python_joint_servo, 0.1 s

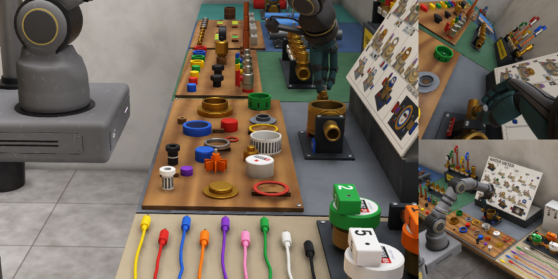R joints 4 37 0 84 44 49 -90, 571 66 923, 1 -2 -100, 50 86 -1, 18, tips 13 24 105, 20 55 106, 6 55 105. Torso joints 531. Base. Camera 389 -1261 1264, -3 95 -32, 100 3 0
arm.servo_j([0.062, 0.641, -0.001, 1.464, 0.762, 0.864, -1.572])
arm.gripper.move(0.018)
arm.move_thumb(0.013, 0.024, 0.105)
arm.move_index(0.020, 0.055, 0.106)
arm.move_middle(0.006, 0.055, 0.105)
torso.move(0.531)
base.move(0.000, 0.000, 0.000)

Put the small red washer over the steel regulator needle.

arm.servo_j([0.056, 0.619, -0.008, 1.453, 0.747, 0.889, -1.544])
arm.move_thumb(0.013, 0.023, 0.105)
